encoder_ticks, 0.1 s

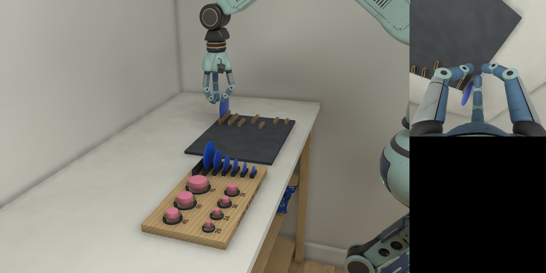R joints 4 33 82 1 56 -4, 553 -37 138, 0 0 -100, 100 -1 0, 18, tips 0 -17 146, 14 8 146, -15 8 147. Torso joints 256. Base. Camera 122 1093 504, 36 -85 -38, -93 -38 -4
2093,2425,2984,2060,2685,2006,18,0,-17,146,14,8,146,-15,8,147,256,0,0,2048

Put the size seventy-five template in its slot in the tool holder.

2143,2452,2929,2062,2712,1952,18,0,-17,146,14,8,146,-15,9,147,256,0,0,2048
